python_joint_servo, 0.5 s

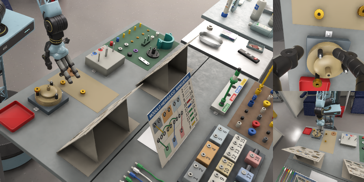R joints -24 13 -37 134 13 36 -11, 494 -77 143, 0 0 -100, 98 -21 0, 56, tips 0 -41 176, 30 123 159, 0 38 178, -30 125 157. Torso joints 499. Base. Camera 1143 -1217 1239, -13 73 -67, 93 33 18
arm.servo_j([-0.424, 0.232, -0.653, 2.331, 0.234, 0.635, -0.188])
arm.gripper.move(0.056)
arm.move_thumb(0.000, -0.041, 0.176)
arm.move_index(0.030, 0.123, 0.159)
arm.move_middle(0.000, 0.038, 0.178)
arm.move_ring(-0.030, 0.125, 0.157)
torso.move(0.499)
base.move(0.000, 0.000, 0.000)

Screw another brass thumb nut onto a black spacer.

arm.servo_j([-0.307, 0.341, -0.388, 2.358, 0.279, 0.477, -0.791])
arm.move_thumb(0.000, -0.040, 0.176)
arm.move_index(0.030, 0.126, 0.156)
arm.move_middle(0.000, 0.039, 0.178)
